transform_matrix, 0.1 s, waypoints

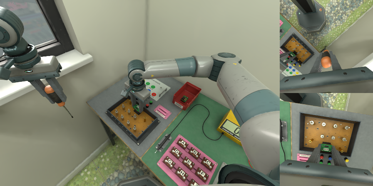R 522 -85 53, 0 0 -100, 83 56 0, 45. L 484 229 258, 0 0 -100, 0 100 0, 29. Base. Head -12 49. Camera 133 -15 630, 64 -14 -75, -21 -98 0
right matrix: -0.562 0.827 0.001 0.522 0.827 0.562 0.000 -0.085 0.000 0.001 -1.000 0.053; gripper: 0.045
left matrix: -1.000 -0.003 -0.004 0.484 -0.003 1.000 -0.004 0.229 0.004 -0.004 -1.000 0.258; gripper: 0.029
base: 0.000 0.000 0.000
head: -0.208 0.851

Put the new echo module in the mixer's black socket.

right matrix: -0.567 0.824 0.000 0.521 0.824 0.567 -0.003 -0.085 -0.002 -0.002 -1.000 0.044; gripper: 0.035
left gripper: 0.000
head: -0.206 0.851
